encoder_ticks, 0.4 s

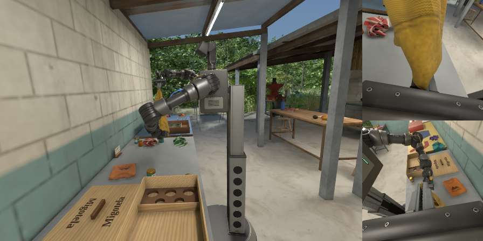R joints 122 53 -113 102 -22 56 -98, 504 -179 613, -14 87 -47, 99 15 0, 4. L joints 68 27 -111 96 -9 12 56, 445 -34 210, -9 -88 -47, -99 10 0, 3. Torso joints 926. Base. Camera 69 1284 602, 17 -97 -19, -99 -16 -5
3432,2654,764,3206,1797,2682,937,4,2822,2352,785,3142,1950,2184,2682,3,926,0,0,2048

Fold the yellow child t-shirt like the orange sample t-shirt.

3418,2696,733,3188,1795,2725,877,0,2940,2459,777,3321,1857,2068,2785,0,927,0,0,2048
